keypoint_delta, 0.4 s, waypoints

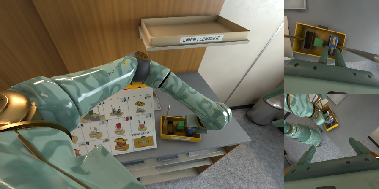R 427 329 254, -47 87 18, 36 0 93, 110. L 236 526 305, 3 93 37, 99 1 -11, 21. Base. Head 39 46. Camera 618, 0 72 69, 100 0 0

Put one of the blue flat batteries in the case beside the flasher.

L500509500480500501522500497 B500500500 E499500
